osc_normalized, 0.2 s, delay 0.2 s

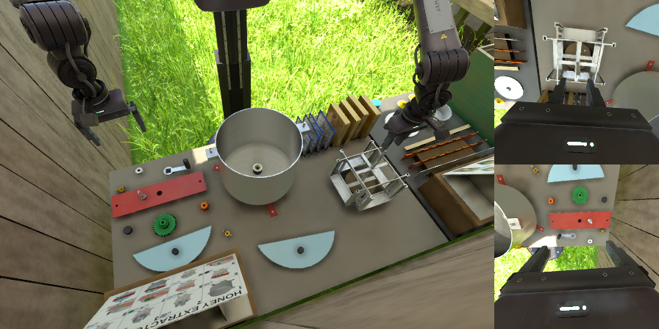R 487 -365 430, 0 0 -100, 23 -97 0, 110. L 558 435 301, 0 0 -100, 17 -99 0, 38. Base. Camera 957 -88 945, -52 7 -85, 16 99 -1

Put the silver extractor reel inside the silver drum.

[0.000, 0.000, 0.000, 0.000, 0.000, 0.000, -1.00, 0.009, -0.012, -0.054, 0.000, 0.000, 0.000, 0.31, 0.000, 0.000, 0.000]
